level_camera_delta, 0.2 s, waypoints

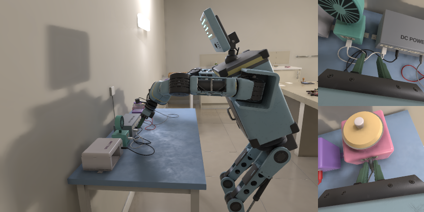R -100 465 1811, -57 81 8, 13 0 99, 16. L -134 422 1239, -51 86 8, 14 0 99, 34. Base. Camera 519, -1 24 97, 100 4 0

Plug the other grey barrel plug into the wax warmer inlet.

R521472497498499500513 L502499500500500500500 B500499500
